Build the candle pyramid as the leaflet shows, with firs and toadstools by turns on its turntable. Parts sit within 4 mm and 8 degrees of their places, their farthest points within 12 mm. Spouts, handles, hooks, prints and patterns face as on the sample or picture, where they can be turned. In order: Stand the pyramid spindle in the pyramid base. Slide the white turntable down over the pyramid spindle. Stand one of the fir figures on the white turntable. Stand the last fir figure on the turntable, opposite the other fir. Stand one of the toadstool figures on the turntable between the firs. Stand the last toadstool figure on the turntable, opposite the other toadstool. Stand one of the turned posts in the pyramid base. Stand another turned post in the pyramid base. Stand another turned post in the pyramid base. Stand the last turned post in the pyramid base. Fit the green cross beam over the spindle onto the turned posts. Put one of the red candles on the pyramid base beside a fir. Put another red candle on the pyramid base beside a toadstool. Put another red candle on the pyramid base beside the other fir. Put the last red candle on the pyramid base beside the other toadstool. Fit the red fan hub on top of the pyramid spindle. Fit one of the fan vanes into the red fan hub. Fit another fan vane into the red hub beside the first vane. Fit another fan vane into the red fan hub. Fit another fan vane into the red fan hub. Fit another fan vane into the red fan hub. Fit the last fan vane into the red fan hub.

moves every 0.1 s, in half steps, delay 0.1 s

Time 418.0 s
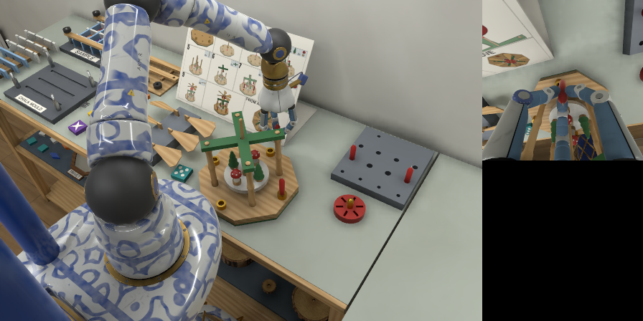C546 R508688464501600501515501401009t500487645i511506645m490505645e444582438

R484504495
hold
hold
hold
hold
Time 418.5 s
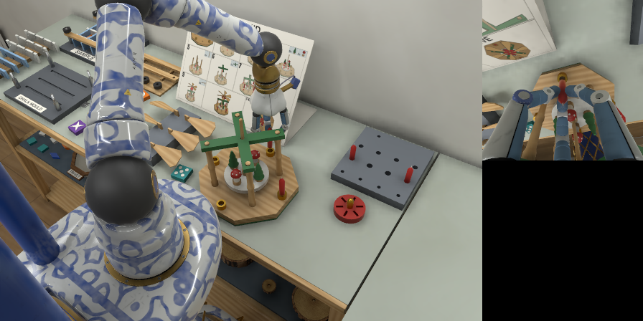C546 R503689462501600500514500401009t500487645i511506645m490505645e440581437

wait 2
R499506498501502497500e492504502
R497514499503502495500e489506504
R498516501503500495500e493508504
R500516500
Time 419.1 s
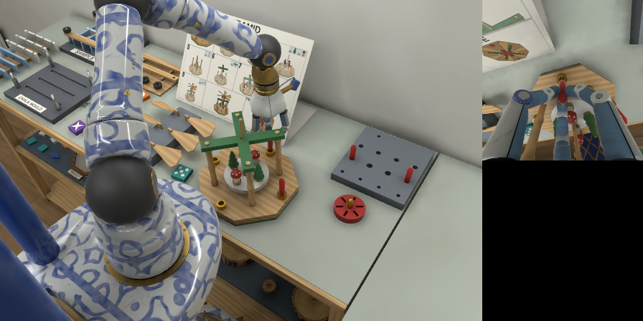C546 R503690462502600501513501401009t500487645i511506645m490505645e439582437

R500520500
R499522498
R499522498
R500522500
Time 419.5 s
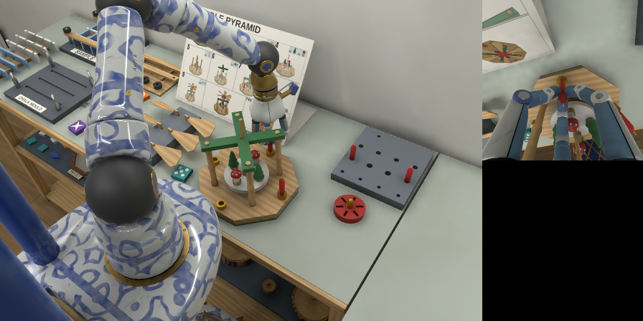C546 R503694462503600501513501401008t500487645i511506645m490505644e439584439

R500516500
hold
R500502500
R500498500
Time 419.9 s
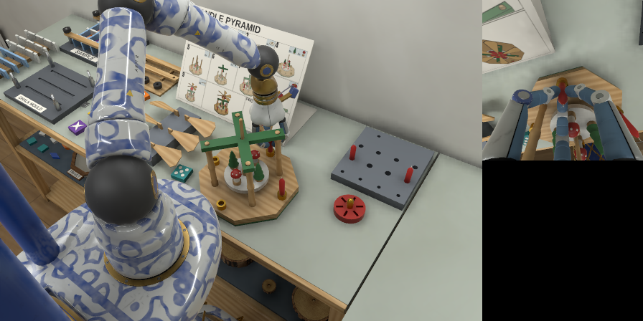C546 R503696462504600502514501401008t500487645i511506645m490505644e440585439

R500498500
hold
R502498499
hold
hold
R500498500t500509496i487492492
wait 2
Rt500505498i493496497m506497497
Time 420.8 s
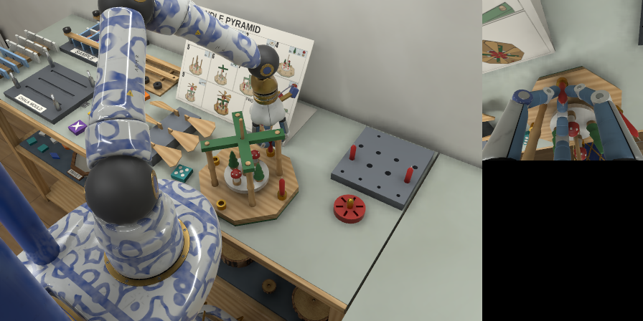C546 R503696462503600501514501401010t500487645i512506645m490505645e440585439

Rt500500499i499500500m501500500
Rt500499500i501501500m499500500
Rt500499500m499501500
Rt500498499i502501499m498501499
Rt500497500
Rt500491501i508505501m491505501
Rt500485502i513508502m486509502
Rt500486501i513508501m486509502
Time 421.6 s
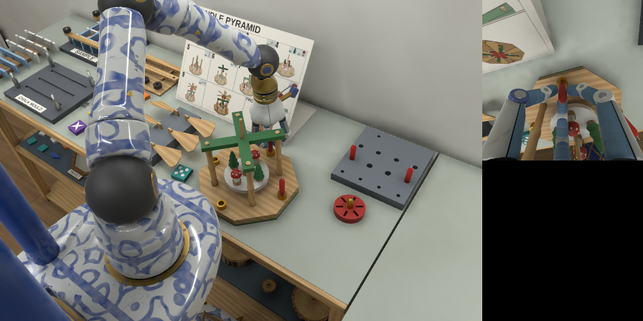C546 R503696462503600501514501401016t500483645i514508645m487507644e440585439

hold
Ri504502500
Rm498501500
R500494500t500499500
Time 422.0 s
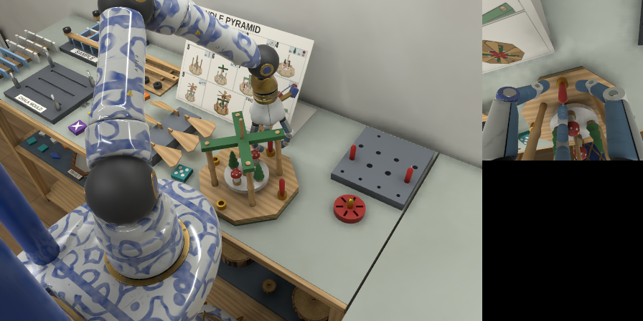C546 R503696462503600501514501401048t500468646i528516646m473516647e440585439

R500482500
R500466500
R500454500
R505456503500498500500
